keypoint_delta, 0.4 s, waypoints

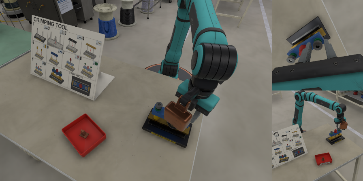R 190 438 302, 0 100 0, 70 0 -72, 36. Base. Camera 564, 2 73 69, 100 -3 0

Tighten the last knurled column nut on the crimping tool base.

R499500500485501447516501554 B500500500
